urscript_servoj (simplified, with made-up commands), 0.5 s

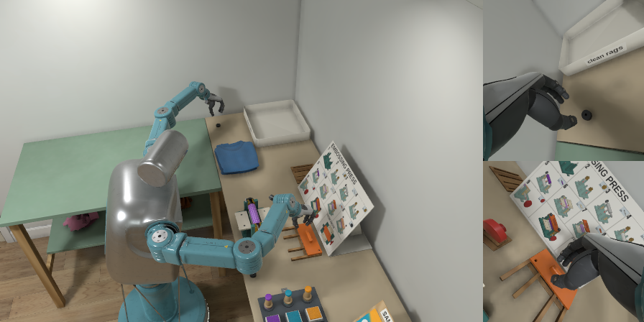R joints 110 31 -95 85 70 -60 46, 667 -119 94, -1 1 -100, 96 26 0, 29, tips 15 24 124, 24 68 125, 6 69 126. L joints 105 83 -83 41 94 -58 -15, 460 784 98, 0 0 -100, -87 -49 0, 39, tips 15 -20 125, 24 -74 126, 6 -74 126. Torso joints 174. Base. Camera 218 -1194 1423, 14 75 -65, 98 -21 -3
right: servoj([1.9275, 0.5384, -1.6566, 1.4833, 1.2210, -1.0539, 0.8007])
right: rq_move(178)
right: set_thumb([0.015, 0.024, 0.124])
right: set_index([0.024, 0.068, 0.125])
right: set_middle([0.006, 0.069, 0.126])
left: servoj([1.8266, 1.4510, -1.4463, 0.7161, 1.6332, -1.0189, -0.2608])
left: rq_move(151)
left: set_thumb([0.015, -0.020, 0.125])
left: set_index([0.024, -0.074, 0.126])
left: set_middle([0.006, -0.074, 0.126])
set_torso([0.174])
set_base([0.000, 0.000, 0.0000])

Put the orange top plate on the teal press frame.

right: servoj([1.9241, 0.4791, -1.7150, 1.3801, 1.1203, -1.1156, 1.0520])
right: rq_move(186)
right: set_thumb([0.015, 0.026, 0.124])
right: set_index([0.024, 0.067, 0.125])
right: set_middle([0.006, 0.066, 0.125])
left: servoj([1.8236, 1.4519, -1.4474, 0.7173, 1.6357, -1.0166, -0.2606])
left: rq_move(149)
left: set_thumb([0.015, -0.019, 0.125])
set_torso([0.175])
set_base([0.000, 0.000, -0.0001])
